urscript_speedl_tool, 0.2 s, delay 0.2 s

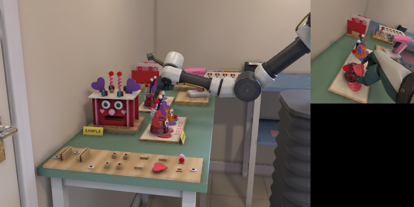R 11 361 1484, -39 91 17, 23 -9 97, 27, tips 15 18 124, 15 76 126, 6 44 73, -10 40 65, -22 40 58. Base. Camera 434, 0 27 96, 100 0 0

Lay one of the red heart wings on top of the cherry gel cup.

speedl(in_tool([-0.001, 0.001, 0.001, 0.00, 0.00, 0.00]), a=5)
rq_move(190)
set_thumb([0.000, 0.000, 0.000])
set_index([0.000, 0.000, 0.000])
set_middle([0.000, 0.000, 0.000])
set_ring([0.000, 0.000, 0.000])
set_little([0.000, 0.000, 0.000])
set_base([0.000, 0.000, 0.00])
